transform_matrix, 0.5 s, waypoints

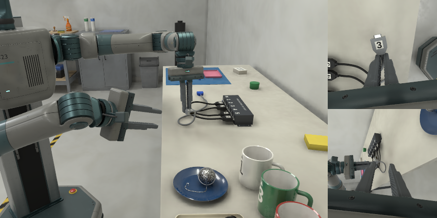R 725 158 158, -1 93 -38, 1 -38 -93, 34. L 629 418 84, 12 -7 -99, -53 -85 0, 8. Camera 1267 -336 484, -66 65 -37, 71 71 -2
right matrix: 1.000 0.007 -0.007 0.725 0.009 -0.379 0.925 0.158 0.003 -0.925 -0.379 0.158; gripper: 0.034
left matrix: 0.839 -0.531 0.122 0.629 -0.526 -0.848 -0.072 0.418 0.142 -0.003 -0.990 0.084; gripper: 0.008

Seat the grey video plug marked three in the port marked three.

right matrix: 1.000 0.008 -0.012 0.725 0.014 -0.379 0.925 0.142 0.002 -0.925 -0.379 0.165
left matrix: 0.968 0.250 0.014 0.582 0.250 -0.968 0.001 0.444 0.014 0.002 -1.000 0.088; gripper: 0.000
